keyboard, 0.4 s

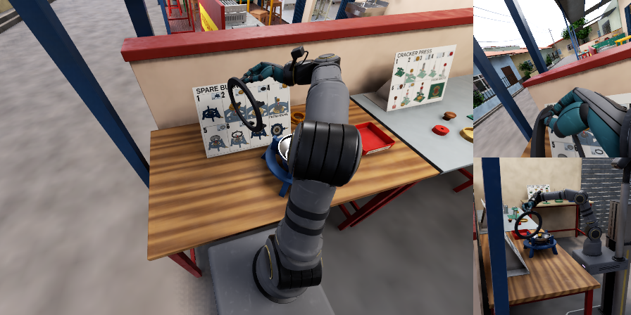R 28 270 527, -90 36 -24, -26 0 97, 0, tips 12 38 101, 13 53 105, 6 38 52. Base. Camera 1456, 0 77 64, 100 0 0

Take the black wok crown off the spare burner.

> a62 f1 s36 e1 thumb -1 -1 1 index 1 0 0
